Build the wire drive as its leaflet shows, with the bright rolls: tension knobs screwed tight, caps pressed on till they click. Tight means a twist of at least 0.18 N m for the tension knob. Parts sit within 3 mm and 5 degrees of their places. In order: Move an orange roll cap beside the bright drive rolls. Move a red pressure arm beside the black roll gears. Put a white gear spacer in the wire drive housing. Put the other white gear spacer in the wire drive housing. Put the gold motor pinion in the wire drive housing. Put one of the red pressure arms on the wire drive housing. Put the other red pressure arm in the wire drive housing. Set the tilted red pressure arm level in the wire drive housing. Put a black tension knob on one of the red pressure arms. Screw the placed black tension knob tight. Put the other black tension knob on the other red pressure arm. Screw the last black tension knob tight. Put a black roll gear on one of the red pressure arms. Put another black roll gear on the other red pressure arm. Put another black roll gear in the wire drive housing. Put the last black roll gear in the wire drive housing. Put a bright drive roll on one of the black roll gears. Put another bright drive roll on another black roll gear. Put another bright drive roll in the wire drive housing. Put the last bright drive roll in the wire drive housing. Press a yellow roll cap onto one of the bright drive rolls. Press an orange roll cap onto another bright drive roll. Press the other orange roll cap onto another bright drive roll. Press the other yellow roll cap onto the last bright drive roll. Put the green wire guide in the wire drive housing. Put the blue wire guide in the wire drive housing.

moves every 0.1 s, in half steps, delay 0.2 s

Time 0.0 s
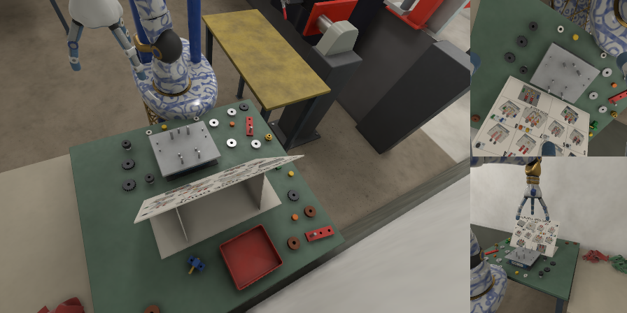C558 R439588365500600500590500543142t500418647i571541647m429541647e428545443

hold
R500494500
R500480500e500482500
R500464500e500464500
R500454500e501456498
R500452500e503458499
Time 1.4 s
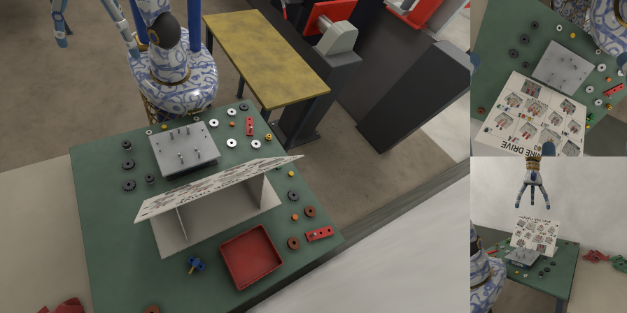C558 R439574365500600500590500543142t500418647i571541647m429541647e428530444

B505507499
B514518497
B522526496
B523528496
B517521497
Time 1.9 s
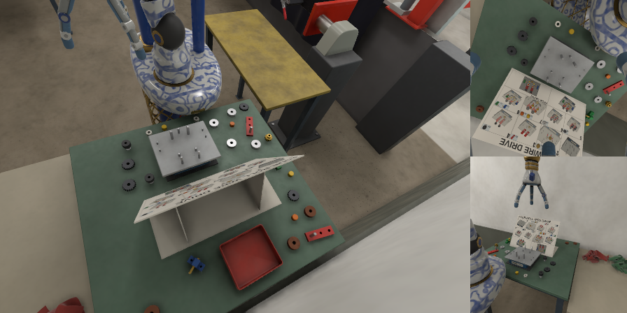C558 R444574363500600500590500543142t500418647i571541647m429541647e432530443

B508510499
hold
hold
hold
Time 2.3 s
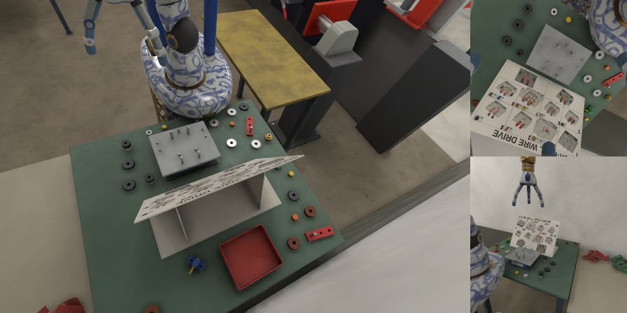C558 R453574361500600500591500542142t500418647i571541647m429541647e443530440

hold
hold
hold
hold
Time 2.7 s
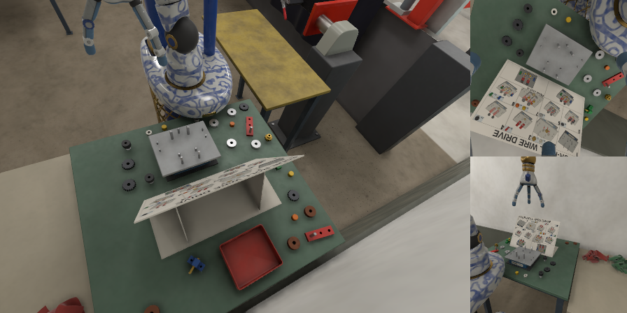C558 R453574361500600500591500542142t500418647i571541647m429541647e443530440

R510502494t500503500i497499500m503498500
R522506490500504500500t500509500i492496500m507496500
R544512480498512499500t500512500i490494500m510494500
R565516471496522495500t500510500i491494500m509495500
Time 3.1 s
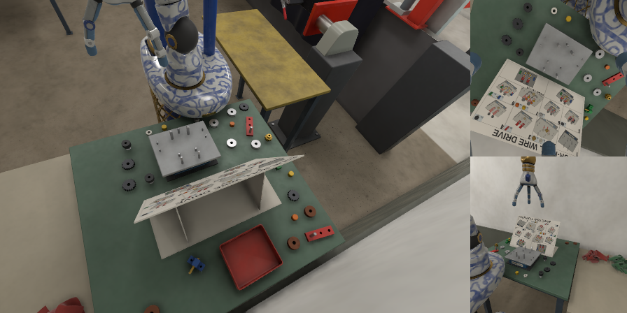C558 R455575360500600500591500541139t500422647i567539647m433539647e444530439

R584522463495542493500t500507500i491494500m509495500
R597526457492560491500t500506500i491495500m509495500
R603528454491570488500t500505500i491495500m509495500
R603526454491572483500t500506500i492496500m508495500
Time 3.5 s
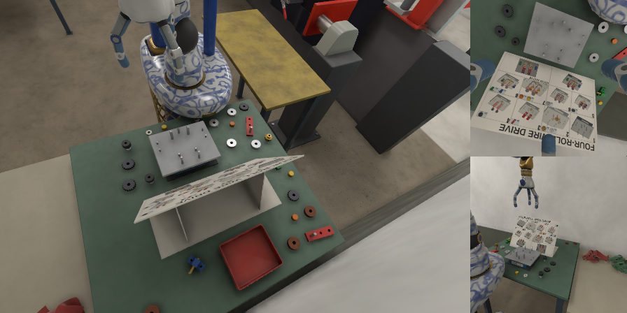C558 R472579352503600496599497513113t500434647i555531647m445532647e453528434

R603526454492574482500t500507500i497498500m503498500
R603526454493574480500t500508500i497498500m503498500
R603528454494572478500t500499500i496497500m504498500
R603528454495572476500t500506500i485491499m515491499
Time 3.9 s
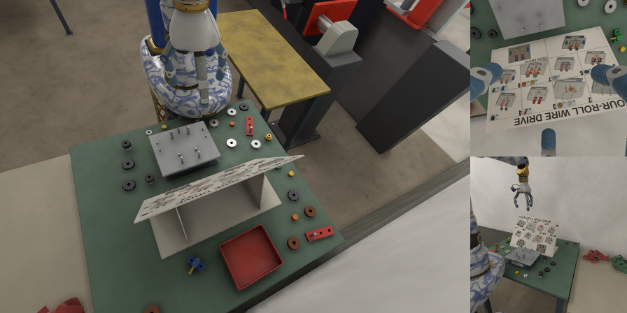C558 R495586342510599488591486460097t500442647i549528647m451528647e464528428

R603526454498572476500t500501500i500500499m501500500
R605526455499572474500t500506500i497499500m503498500
R603528454500572472500t500500499i507505500m493504500
R603526454501570470500e563516474
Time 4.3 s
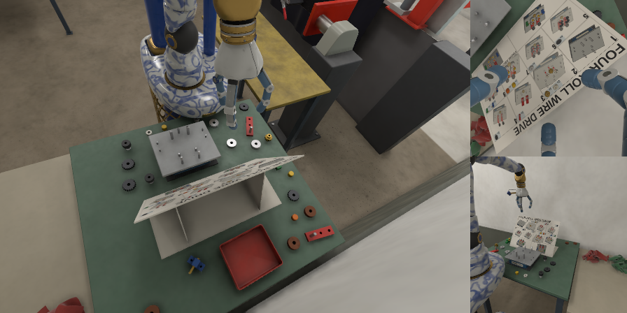C558 R514591333516597481560475424085t500445647i542524646m458524647e473529423

R603526454502568469500t500499500i504502500e568522475
R605526455503568467500e568526475
R604528452504570465500e569530473
R603528451505568464500e569534473
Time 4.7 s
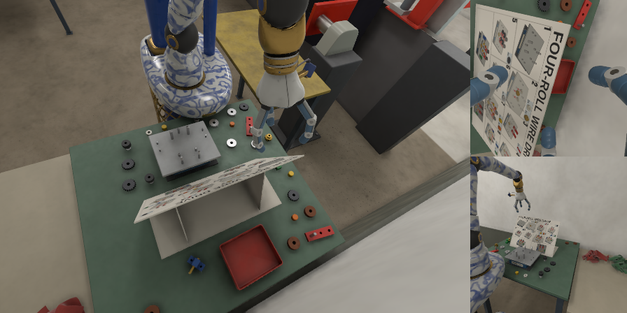C558 R537598323523593473508470405092t500446647i547527647m453527647e487532416

R601526454507562465500
R597524457506554469500
R584520463504538477500
R566516469500522484500
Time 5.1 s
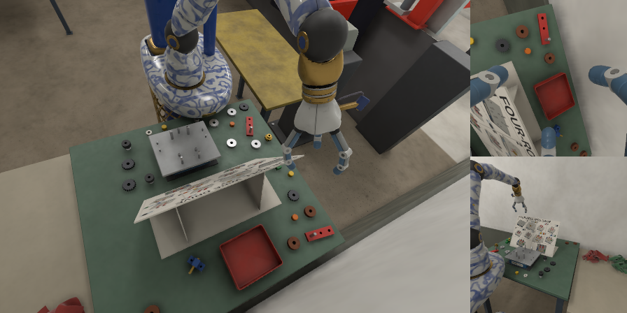C558 R561605312530589465452482414092t500446647i547527647m453527647e507543408

R545510478499510490500
R527506486
R513502494
hold
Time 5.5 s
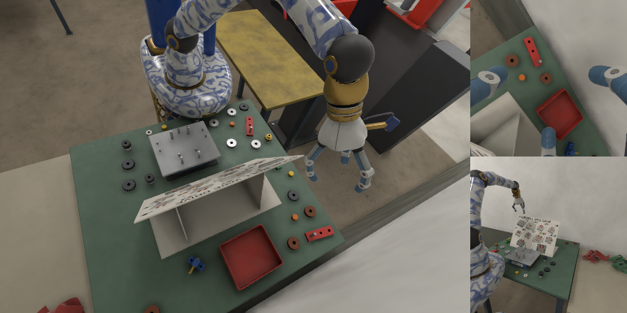C558 R572608307532587462442486420092t500446647i547527647m453527647e513550403

hold
R500498500500502500500
hold
R499500502500500500500
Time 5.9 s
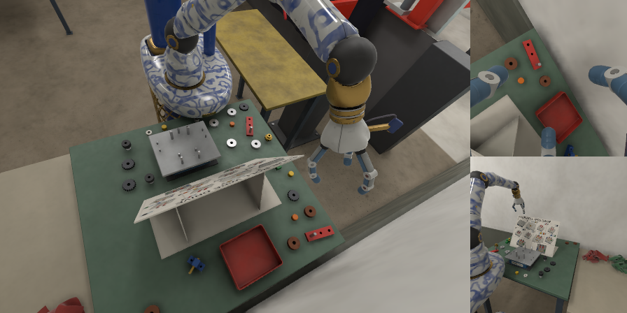C558 R572608306532587462442486420092t500446647i547527647m453527647e513550403

hold
hold
R500490500t500503500i498499500m502499500
R500482500t500508500i493496500m507496500
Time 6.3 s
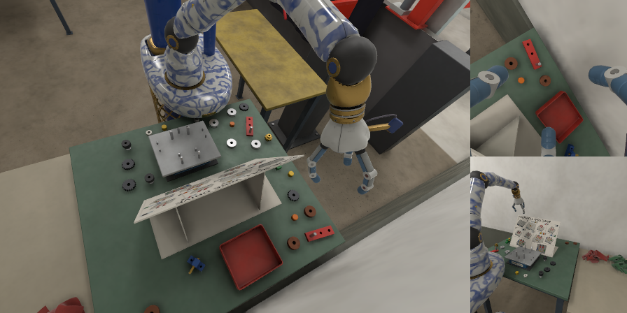C558 R572608306532587462442486420092t500446647i547527647m453527647e513550403

R500486500t500512500i490494500m510494500
R504502500500504500500t500512500i490494500m510494500
R506532501503516502500t500512500i490494500m510494500
R506558501506530506500t500512500i489494500m511494500
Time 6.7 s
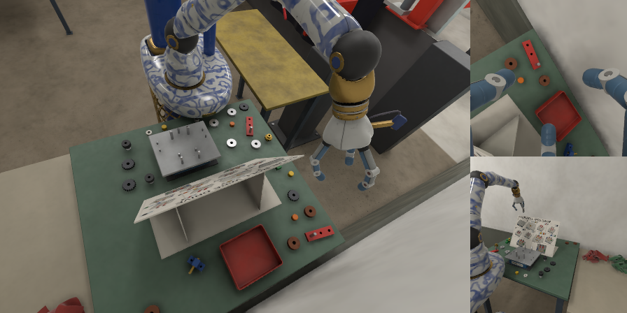C558 R572605306532587462442486420075t500455647i540523647m460523647e513550403

R506580501507544508500t500513500i489494500m511494500
R508592502507554511500t500506500i491495500m510495500
R508596502503560511500t500505500i495497500m505497500
R507598500498562511500t500503499i497499499m502498499
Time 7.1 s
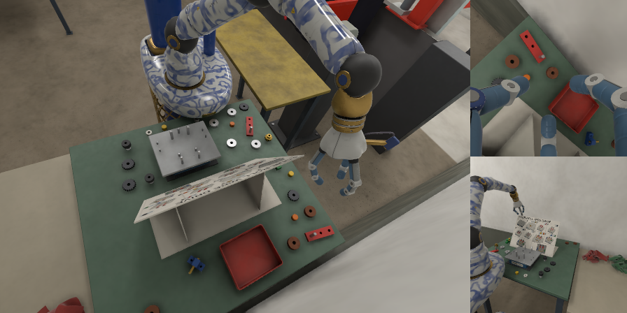C558 R573619307518590460424487437046t500471647i527516647m472516647e520556404

R507598500494562510500t500507498i494496498m506496498
R507600500492562509500t500501500i499499500m501499500
R506598501488558509500
R504592500484552507500t500497501
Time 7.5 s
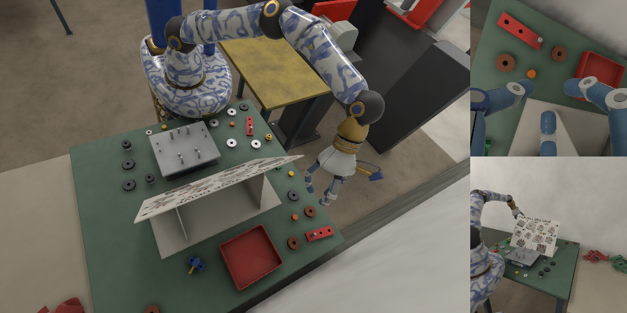C558 R574641307491590457405479477033t500476646i522512646m478512646e534574403

R503578499488534505500
R501564498495518501500
R501544498
R500526500
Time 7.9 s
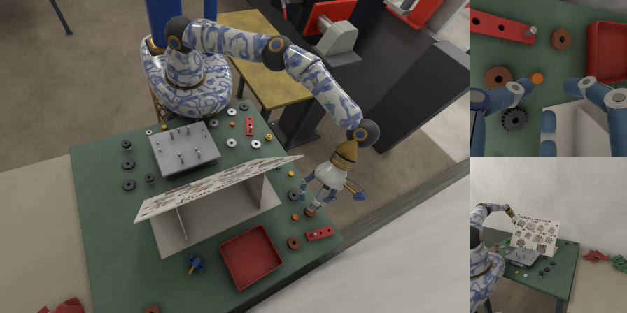C558 R574661307471585456404473511036t500473647i523513647m477513647e540598398

R500512500500500500500
hold
hold
hold
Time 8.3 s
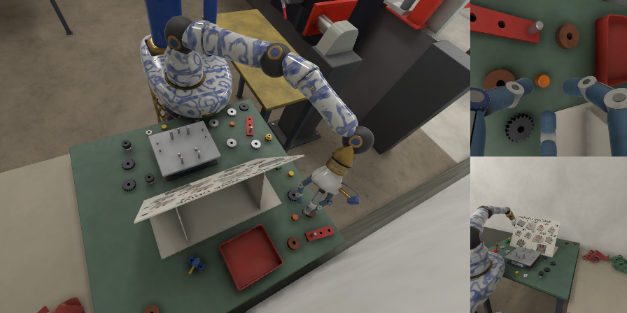C558 R574665307471585456404473512036t500473647i523513647m477513647e540600397

hold
hold
R496510495
R490522489
R487534483
